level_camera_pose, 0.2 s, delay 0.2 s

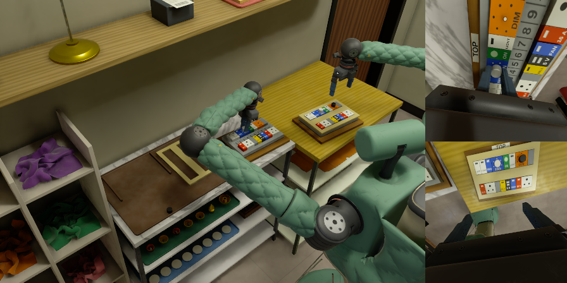R 595 1025 1516, 0 100 0, 81 0 58, 110. L 154 1215 1466, -12 99 -7, 51 1 -86, 21. Base. Camera 2130, 0 67 75, 100 0 0
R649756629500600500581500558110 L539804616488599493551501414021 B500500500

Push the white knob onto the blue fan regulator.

L539808616488599493551500414000
